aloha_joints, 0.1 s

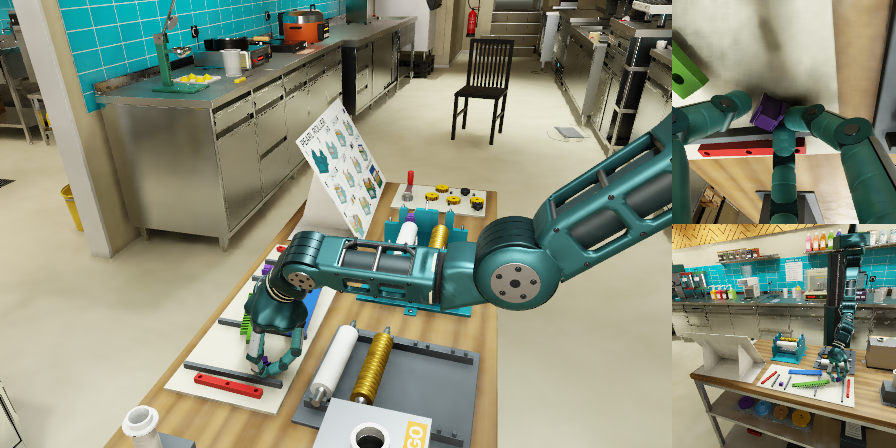R joints 26 37 53 -22 -53 -124, 601 -258 29, 23 9 -97, -36 93 0, 20, tips 0 -37 153, 8 5 152, -7 4 152. Torso joints 752. Base. Camera 556 345 603, -11 -88 -47, -99 14 -3
[0.448, 0.637, 0.916, -0.389, -0.917, -2.164, 0.13, 0.000, -0.037, 0.153, 0.008, 0.005, 0.152, -0.007, 0.004, 0.152, 0.752, 0.000, 0.000, 0.000]

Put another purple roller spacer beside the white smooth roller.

[0.448, 0.637, 0.915, -0.390, -0.916, -2.164, 0.01, 0.000, -0.032, 0.153, 0.004, 0.003, 0.152, -0.003, 0.002, 0.152, 0.752, 0.000, 0.000, 0.000]
